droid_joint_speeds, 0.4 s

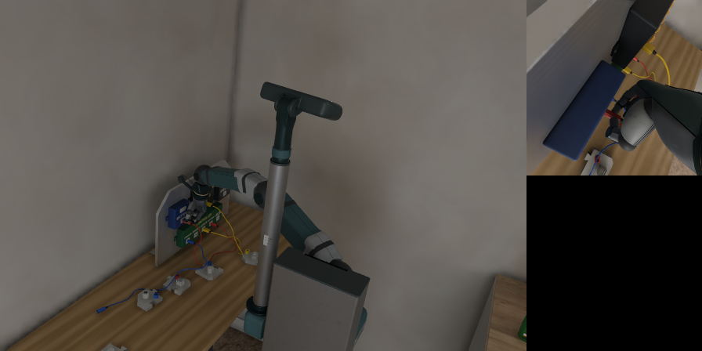R joints -71 60 48 64 79, 255 677 988, -56 19 -81, 82 -3 -57, 0, tips 14 35 105, 18 57 109, 6 45 63. Torso joints 671. Base. Camera -1124 -303 2020, 81 40 -42, 48 -87 11

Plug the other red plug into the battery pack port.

[-0.01, 0.03, -0.08, 0.05, -0.01, 1.00, 0.000, 0.017, -0.010, 0.003, -0.015, -0.010, 0.000, 0.000, -0.001, 0.000, 0.000, 0.000, -0.002]
